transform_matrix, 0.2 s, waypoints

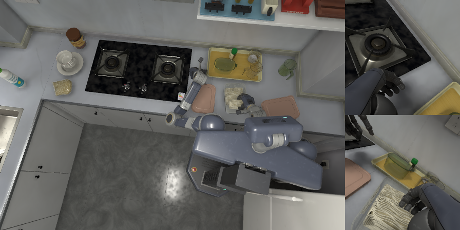R 378 49 122, 12 19 -97, 94 28 17, 47, tips 15 16 125, 21 78 126, 4 77 126, -13 77 121, -27 75 109. L 531 358 148, 62 -41 -67, -14 -90 42, 62, tips 15 -8 125, 21 -85 125, 4 -85 126, -13 -86 122, -27 -88 109. Base. Camera -205 292 1422, 28 12 -95, 30 -95 -3
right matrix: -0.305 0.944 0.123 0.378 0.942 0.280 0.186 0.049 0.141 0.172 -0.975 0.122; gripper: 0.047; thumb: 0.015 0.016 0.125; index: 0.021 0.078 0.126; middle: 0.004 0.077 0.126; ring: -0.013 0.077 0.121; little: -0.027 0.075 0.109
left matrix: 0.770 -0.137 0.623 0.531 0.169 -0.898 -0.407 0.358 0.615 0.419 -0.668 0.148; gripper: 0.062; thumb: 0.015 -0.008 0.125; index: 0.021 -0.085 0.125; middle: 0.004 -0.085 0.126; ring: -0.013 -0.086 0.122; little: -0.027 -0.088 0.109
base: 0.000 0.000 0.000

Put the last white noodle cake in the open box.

right matrix: -0.316 0.939 0.136 0.376 0.938 0.288 0.192 0.049 0.141 0.188 -0.972 0.107; gripper: 0.032; thumb: 0.015 0.019 0.125; index: 0.021 0.076 0.126; middle: 0.004 0.076 0.125; ring: -0.013 0.076 0.121
left matrix: 0.770 -0.137 0.623 0.531 0.169 -0.898 -0.407 0.357 0.615 0.418 -0.668 0.148; gripper: 0.063; index: 0.021 -0.084 0.125; middle: 0.004 -0.086 0.126
